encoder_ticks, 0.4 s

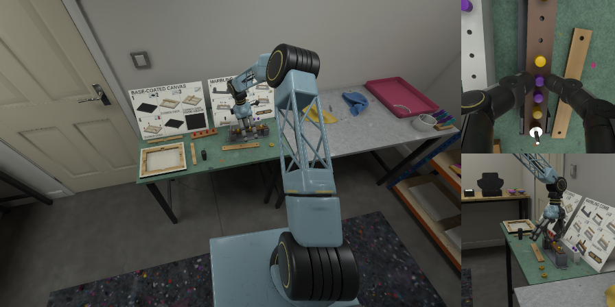R joints 8 62 19 74 -34 57 -163, 849 -14 95, -10 -19 -98, -99 -9 11, 9, tips 0 -15 176, 30 110 168, 0 17 178, -30 110 168. Torso joints 607. Camera 14 193 955, 60 -8 -80, -14 -99 0
2142,2758,2265,2887,1664,2692,198,9,0,-15,176,30,110,168,0,17,178,-30,110,168,607

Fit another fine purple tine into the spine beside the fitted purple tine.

2142,2759,2265,2886,1665,2692,198,11,0,-17,176,30,109,168,0,18,178,-30,110,168,607
